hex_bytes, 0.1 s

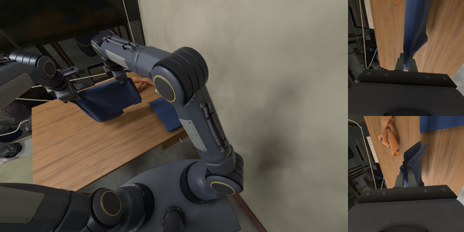R -261 434 488, -20 93 32, 49 37 -79, 10. L -434 433 381, -20 93 32, 49 38 -79, 10. Base. Head -17 57. Camera 1505, 0 84 54, 100 0 0

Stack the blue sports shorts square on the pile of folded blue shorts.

8268097FD81180D7F9F0482D7FE801800800800F38800800800800800
